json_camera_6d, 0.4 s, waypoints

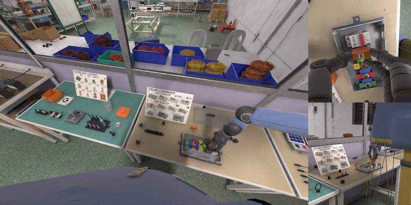R 442 312 771, -2 66 75, -49 65 -58, 32, tips 0 -28 176, 15 32 178, -15 21 176. Base. Camera 906, -1 -64 -77
{"arm": {"position": [0.442, 0.312, 0.771], "rotation": [0.872, 0.376, -0.314, -0.490, 0.647, -0.584], "gripper": 0.032, "thumb": [0.000, -0.028, 0.176], "index": [0.015, 0.032, 0.178], "middle": [-0.015, 0.021, 0.176]}, "base": [0.000, 0.000, 0.000]}

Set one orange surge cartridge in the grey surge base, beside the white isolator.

{"arm": {"position": [0.442, 0.319, 0.781], "rotation": [0.873, 0.377, -0.309, -0.487, 0.650, -0.584], "gripper": 0.017, "thumb": [0.000, -0.019, 0.173], "index": [0.015, 0.017, 0.174], "middle": [-0.015, 0.020, 0.176]}, "base": [0.000, 0.000, 0.000]}
